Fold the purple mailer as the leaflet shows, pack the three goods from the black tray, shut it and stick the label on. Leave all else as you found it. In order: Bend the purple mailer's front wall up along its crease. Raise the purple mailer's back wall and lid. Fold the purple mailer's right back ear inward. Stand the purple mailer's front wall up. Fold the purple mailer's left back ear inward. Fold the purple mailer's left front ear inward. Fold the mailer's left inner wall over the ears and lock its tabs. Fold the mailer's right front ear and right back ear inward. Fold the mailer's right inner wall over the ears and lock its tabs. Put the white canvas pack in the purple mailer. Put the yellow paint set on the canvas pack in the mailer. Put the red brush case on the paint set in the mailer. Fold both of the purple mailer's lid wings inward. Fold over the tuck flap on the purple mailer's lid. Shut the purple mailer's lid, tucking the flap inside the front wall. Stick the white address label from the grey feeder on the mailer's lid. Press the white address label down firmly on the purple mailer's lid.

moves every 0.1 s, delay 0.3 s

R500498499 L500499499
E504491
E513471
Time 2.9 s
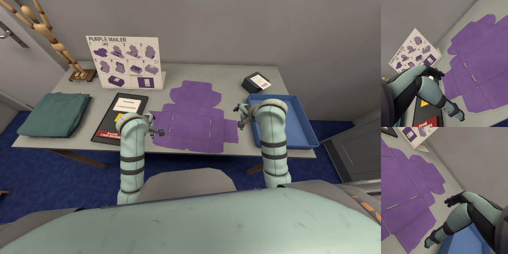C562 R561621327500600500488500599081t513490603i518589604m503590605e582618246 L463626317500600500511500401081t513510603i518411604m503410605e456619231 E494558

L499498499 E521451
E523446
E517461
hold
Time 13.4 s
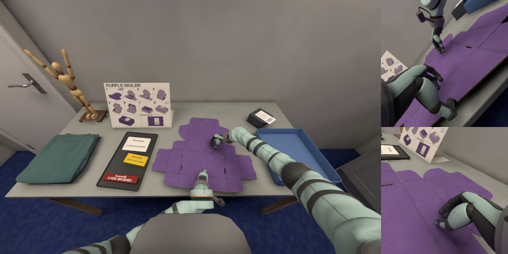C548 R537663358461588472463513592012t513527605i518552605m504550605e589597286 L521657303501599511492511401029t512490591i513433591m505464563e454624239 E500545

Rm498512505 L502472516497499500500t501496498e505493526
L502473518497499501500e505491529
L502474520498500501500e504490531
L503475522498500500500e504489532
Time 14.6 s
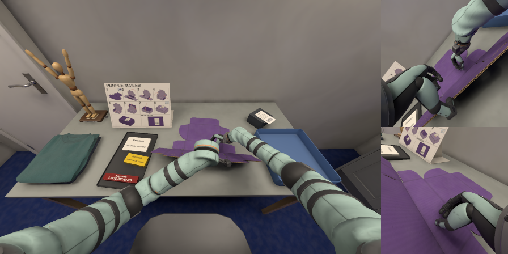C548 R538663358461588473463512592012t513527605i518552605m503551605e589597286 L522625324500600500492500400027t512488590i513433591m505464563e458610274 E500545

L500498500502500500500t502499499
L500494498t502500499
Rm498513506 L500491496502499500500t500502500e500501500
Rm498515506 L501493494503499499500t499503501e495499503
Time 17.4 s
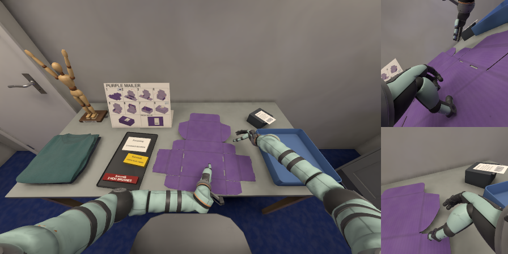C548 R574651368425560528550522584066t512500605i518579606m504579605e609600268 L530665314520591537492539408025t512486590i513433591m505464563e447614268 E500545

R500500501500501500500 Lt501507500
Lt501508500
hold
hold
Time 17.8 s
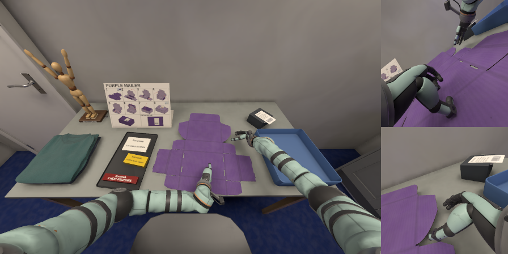C548 R573655371425557534555524580066t512500605i518579606m504579605e605602269 L530665314520591536492539408026t513487591i513433591m505464563e448614268 E500545

Lt501509499
R500499501 L498511501
Lt502510499
R500499501
Lt502511499
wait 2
R499510501 Lt501512498
R497519501499499500500
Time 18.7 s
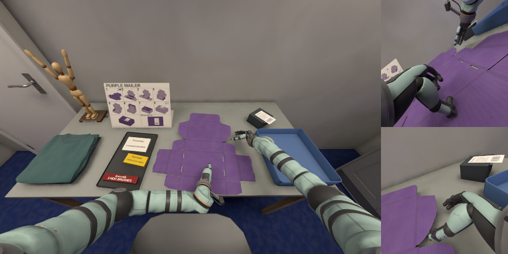C548 R573655372425557535555524580066t512500605i518579606m504579605e605602270 L530665314521590537493539408026t513487591i513433591m505464563e448614268 E500545

R492515501
R485507502500500500500 Lt501513497
R482502501
R481499500 Lt501513497
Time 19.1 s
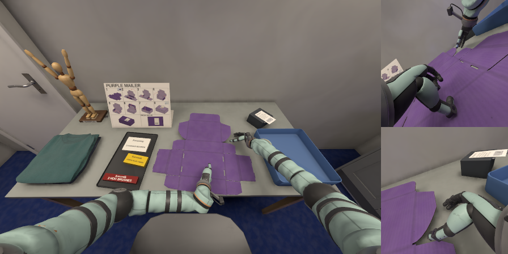C548 R571661372425557533554525580066t513500605i518579606m504579605e601602272 L530665314521590538493540409026t513487591i513433591m505464563e448614268 E500545

R483493496498497502500 Lt501514497
R486488492497494504500 Lt501514496
R489485490497492505500
R490482488496491506500i500499500 Lt502513496
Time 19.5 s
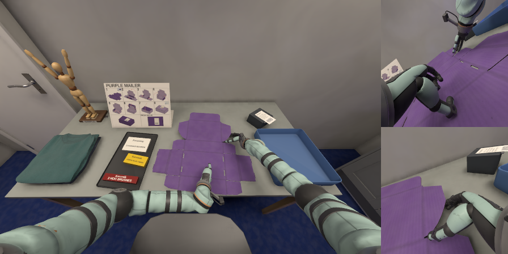C548 R563661371424556532553526581066t513500605i518579605m504579605e599605271 L530665314521590538493540409026t513487591i513433591m505464563e448614268 E500545

R491480487495491507500e518488499 Lt502512496
R492479486494491507500
R491478486495491506500 Lt502511496
R491478486496491505500
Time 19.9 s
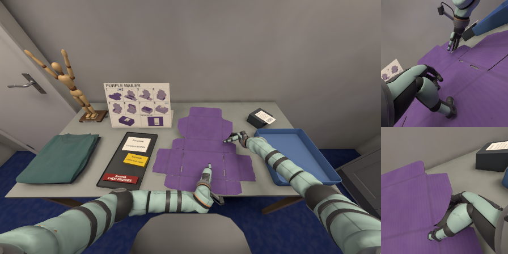C548 R559653366416551519540535585067t513500605i517579605m504579605e605601270 L530665314521590538493540409026t513487591i513433591m505464563e447614268 E500545

R490480484500492503500i501498500 Lt503510496
R489481483504493500500
R489481482506493498500
R489482482506493498500
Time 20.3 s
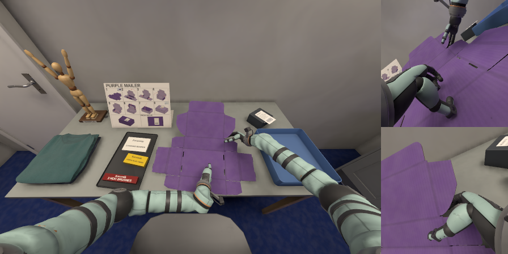C548 R555644358411546506527542587066t513500605i517579605m504579605e611597268 L530665314521590538492540409026t513487591i513433591m505464563e447614268 E500545

R491483482506494499500
R493485482506495500500 Lt504510497
R493486481506495500500
R494489483506495500500 L498511500502499499500
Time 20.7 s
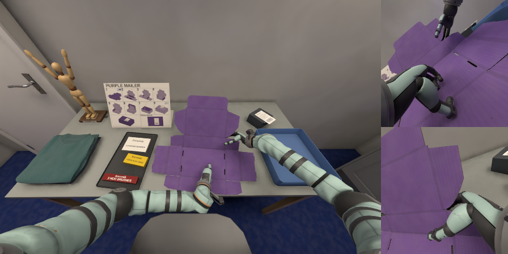C548 R552637350412547502520533592066t513500605i518578605m504579605e617595262 L530665314520591537492539408027t513488591i513433591m505464563e447614268 E500545

R497499490506496500500i501499501 L498513501496499500500
R499510497505497500500 L499514502488499501500e504497506
R499515500504497500500 L499515502484499501500e504495508
R499515500504497500500 L499515502483499502500i499500502e505495507
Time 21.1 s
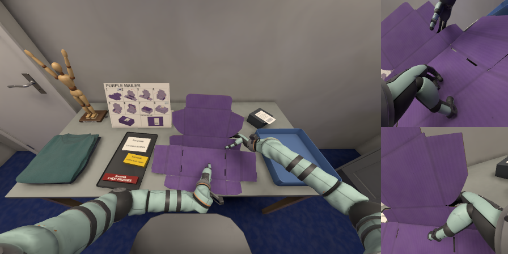C548 R550633343411546500514525596066t513500605i518578605m504579605e620595256 L530665315521592533492536407027t514487591i514433590m505464563e447614269 E500545

R500514499504498500500 L498515501482499502500e506495507
R500512498504498499500 L498515499483499501500t500502499i499500503m500500499e506495507
R500506499 L498514498489499501500t499496499i499503503m500500498e505498503
R499501500i500498500 Lt499493499i500504503m500500497
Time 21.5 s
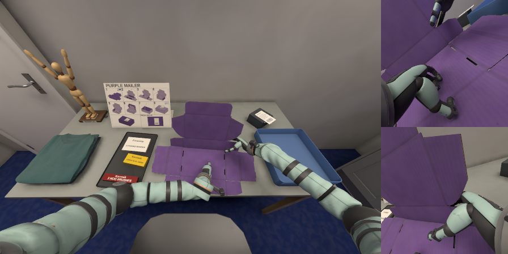C548 R550640342411545499509520597067t513500605i518579606m504580605e617600254 L529667315518598508492510401029t514490591i514434588m505464563e448610273 E500545

Lt499493499m500500497
Ri499498500m500498501 Lt500496500i500503504m500500497
R499498500m500497501 Lt500499500i500501505m500500497
R499504498502499498500m500497500 Lt499500500i499501505
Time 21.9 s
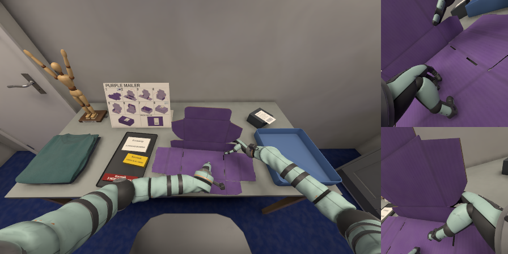C548 R550642341411545499508519598067t513500605i518579605m503580605e615601253 L529668315518598502492503400025t513486590i514434586m505463559e448610274 E500545

R499511497504497498500i500497500 Lt499501500i499500505
R499515496505497498500
R499516495504498498500m500496500 Lt499502501m500500501
R499512492504498498500 Lm500500502
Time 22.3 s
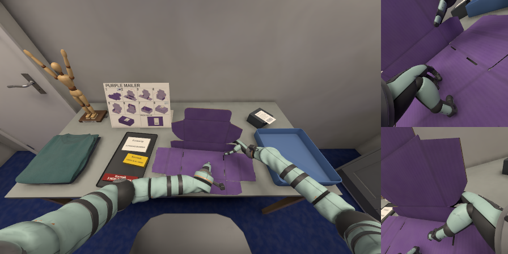C548 R550645341411545498506516598067t513500605i518579605m504580605e613604252 L529668315518598501492503400024t514485590i514433588m505463557e448610274 E500545

R499506489504497498500i499498500 Lt499503501m500500503
R498504487503497498500
R498505486503498498500 L498509498501500500500i499500501m500500502
R497506486503499498500m499495500 L498508497507500499500t499504501
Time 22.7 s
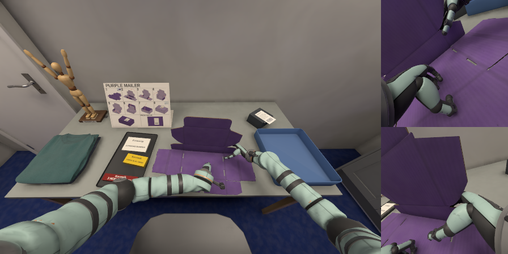C548 R551649338411546498502510599066t513500605i518578605m504580605e610608248 L529668315517598499492500400024t514485590i513433590m505464559e448609275 E500545

R497506486503499498500 L498507497514500499500i500500501
R497508486503500498500m498493500 L498506497517500499500
R497509487502500498500i500500501 L498506497517499499500t499505501m500500502
R498509489501500498500i500501500m499493500 L498505498517499499500t499507501i500499500e502506490
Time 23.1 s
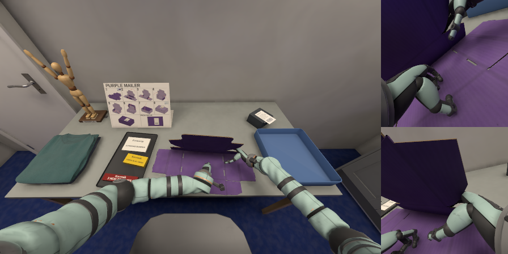C548 R551651332412547499501504600067t513500605i517577605m504581605e609610243 L529668315518598508492509401024t514485589i513433591m505464561e448611273 E500545

R498510490501500498500i500502500 L498505498517500498500t498508501e502505492
R498511490t500502500i500498500m500496500 L498506499512500499500t498510501
R498511490500500498500t500508500i500494500 Lt498510501
R498509493t501513501i500490501m498491501 Lt498510500
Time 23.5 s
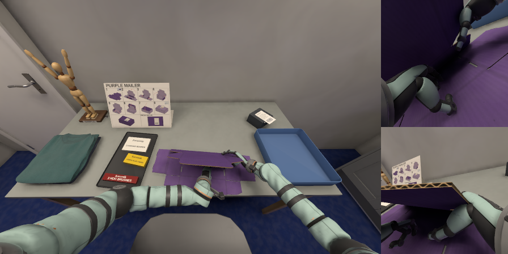C548 R550654328413549501501500600067t512500605i517578605m504581605e608612238 L529666315520593530493532405023t514484590i513432591m505464562e447613270 E500545

R499505498t501513500i500490500 Lt498511500
R500496512495501499500t500504500i500493500m497489501 L498510500t498512500
R502487526493503499500t500496500i500496500m497491501 L498510500501500500500t498513500
R508488534490506499500t499492500i500501500m498497500 L498511501495500501500t498514499
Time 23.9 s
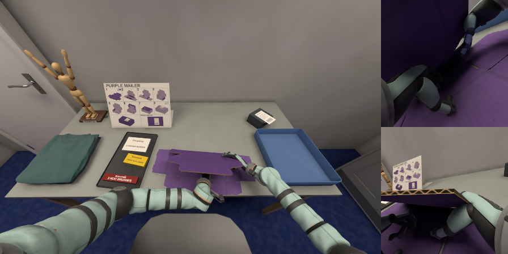C548 R550655327413550502502499600054t513512605i518574606m506583604e606613236 L530666315520592532493534406024t514485591i513432591m505464563e447613269 E500545

R516495535487508497500t500500499i500497500m499493500 L498513501490500501500t498516499
R524505525490509496500t500492499i500507500m499501500 L498513501487500501500t498517499
R529514513495509496500i500508499 L497514501486500502500t498517498
R532518506497508496500m500505500 L497515499486500502500t498517498e504495508
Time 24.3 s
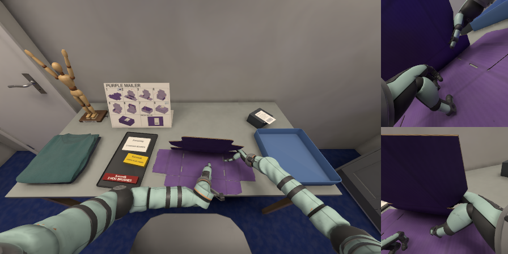C548 R554652340415552502510512599054t513507605i518572606m504576605e612606250 L530666315520595523493525403024t513484591i513432591m505464563e448613271 E500545

R529518503497508496500m500502500 L498515498487500501500t498517497
R517511502498505497500i499500500 L498514497493500501500
Ri500499500 Lt498518496
R499498499500500500500 L499499500500500500500
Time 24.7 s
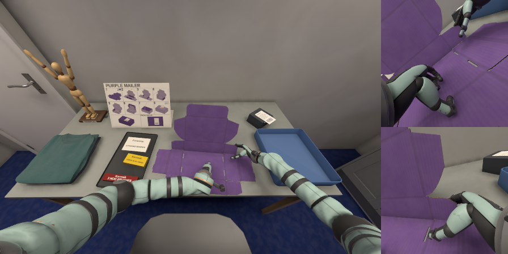C548 R567659344418557509523517596066t513501604i518580605m503578605e613605251 L530668315518598500492501400026t513486592i513432591m505464563e448610275 E500545

Lt498516496
L500499499t500504497
R498498499 Lt501496498
Lt502494498
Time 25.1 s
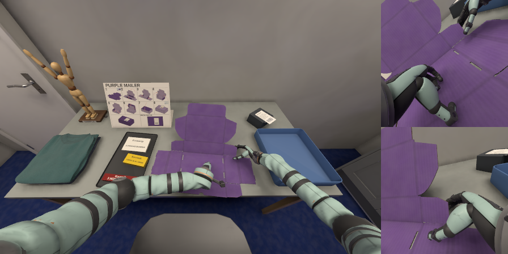C548 R568660344419558510524518595066t513500604i518579605m503578605e613604250 L529667315517598496492498400039t511499591i513432591m505464563e448609275 E500545

Lt502494497
L499501499t502495497
R499499499 L499504500t501497497
R498497491 L499504500t501498497
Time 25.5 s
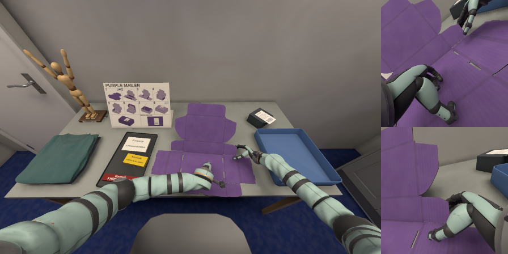C548 R568660344419558510524518595066t513500604i518579605m503578605e613604251 L529668315518598497492499400032t512493591i513432591m505464563e448609275 E500545

R496494482 Li500501500
R495492478500501500500i500500501
R494492477i500499501
R491491479500499500500 Li500501501
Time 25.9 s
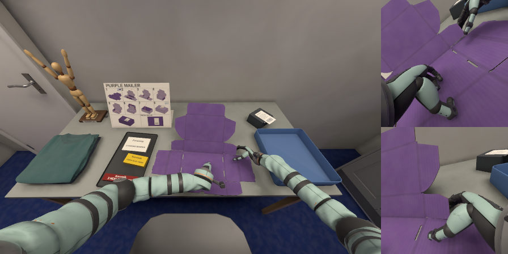C548 R567659340419558510524518595066t513500604i518579605m503578605e616604248 L530668315518598497492499400029t513489590i513431591m505464563e449610275 E500545

R488490481500496500500
R485491483500494500500 Li500502501
R482491487500493500500i500497500 Lt499502498
R479492492500491500500
